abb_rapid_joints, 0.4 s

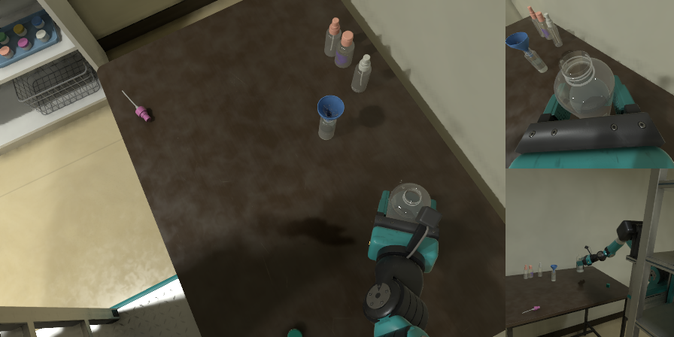R joints 3 55 87 -45 -14 135, 867 54 122, 64 65 -40, 74 -66 11, 63. Torso joints 585. Camera 621 -12 807, 6 34 -94, 90 -43 -10
MoveAbsJ [2.5,55.5,86.8,-44.6,-13.9,135.5], vmax, fine, tool0;
g_MoveTo 62.6;
Set_torso [585.0];

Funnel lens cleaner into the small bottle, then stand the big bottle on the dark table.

MoveAbsJ [10.4,61.1,84.1,-55.4,-11.6,133.2], vmax, fine, tool0;
g_MoveTo 54.5;
